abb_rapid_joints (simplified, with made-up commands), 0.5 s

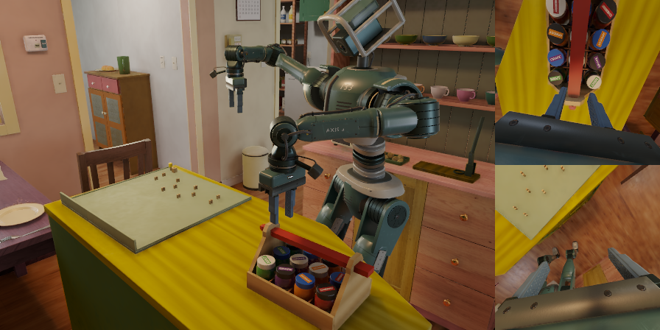R joints 138 62 -122 110 -67 94 -138, 399 -310 301, 0 0 -100, 0 -100 0, 110. L joints 110 63 -115 84 100 -84 132, 491 415 185, 0 -1 -100, 92 39 0, 40. Torso joints 475. Base. Camera 818 1198 624, -28 -90 -34, -95 30 -1
T_ROB_R: MoveAbsJ [137.8,62.4,-122.2,109.6,-67.0,94.0,-138.1], v10, fine, tool0;
T_ROB_R: g_MoveTo 110.0;
T_ROB_L: MoveAbsJ [110.4,62.5,-114.9,84.1,100.3,-84.3,131.9], v10, fine, tool0;
T_ROB_L: g_MoveTo 39.9;
Set_torso [475.4];
Set_base [0.0,0.0,0.0];

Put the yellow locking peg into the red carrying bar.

T_ROB_R: MoveAbsJ [137.8,62.4,-122.2,109.6,-67.0,94.0,-138.0], v200, fine, tool0;
T_ROB_L: MoveAbsJ [110.5,62.6,-114.8,84.2,100.2,-84.3,131.9], v300, fine, tool0;
Set_base [24.1,-71.2,-4.1];
